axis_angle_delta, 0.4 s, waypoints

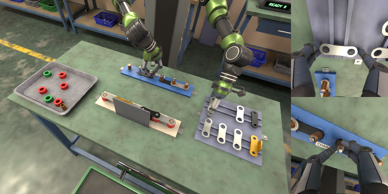R 282 -23 885, 0 0 -100, 26 -97 0, 7, tips 0 -13 146, 12 13 147, -12 11 147. L 413 284 862, -2 1 -100, 96 -29 -2, 96, tips 0 58 145, 12 -56 147, -12 -55 147. Base. Camera 884 43 1439, -62 -9 -78, -18 98 2

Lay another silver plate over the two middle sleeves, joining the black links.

right position: 0.0 0.0 0.9; gripper: 1.5; thumb: 0.0 -0.5 0.0; index: 0.0 0.5 0.0; middle: 0.0 0.4 0.0
left position: 0.0 0.0 0.0; gripper: 7.5; thumb: 0.0 -0.7 0.0; index: 0.0 0.6 0.0; middle: 0.0 0.6 0.0
base: 0.0 0.0 0.0
